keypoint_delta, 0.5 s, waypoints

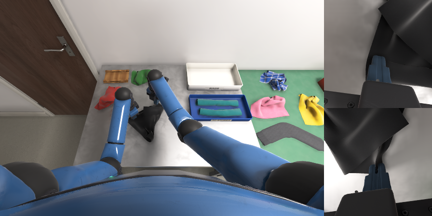R -35 758 480, 0 100 0, -87 0 50, 2. L -167 770 383, 4 100 0, 62 -2 -78, 0. Base. Head 0 60. Camera 785, 0 87 50, 100 0 0

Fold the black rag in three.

R527499515495500498508500500 L500503500500500500500500500 B500500500
